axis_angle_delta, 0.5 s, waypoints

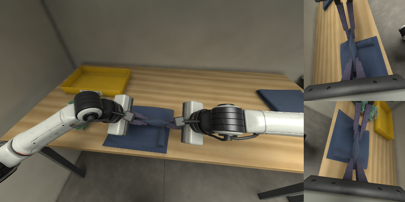R 446 -40 890, 46 40 -79, 87 -3 49, 10. L 450 72 891, 43 -44 -79, -87 3 -50, 11. Base. Head 6 45. Camera 151 8 1314, 71 7 -70, 10 -100 0

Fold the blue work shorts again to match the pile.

right position: -3.0 0.5 -2.9; rotation: -0.05 -1.00 0.01 9.6; gripper: 0.6
left position: -2.8 0.3 -3.1; rotation: -0.03 -1.00 0.00 9.3; gripper: 0.7
base: 0.0 0.0 0.0
